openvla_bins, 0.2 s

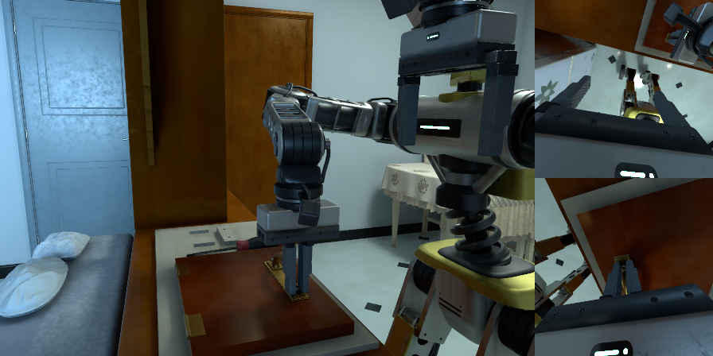R 44 158 548, 0 98 18, -95 6 -30, 8. L 194 -43 406, 0 98 18, -30 -17 94, 110. Base. Camera 298, 0 -98 -17

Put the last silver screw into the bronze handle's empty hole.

127 126 132 128 128 128 0 128 128 128 128 128 128 255 128 128 128
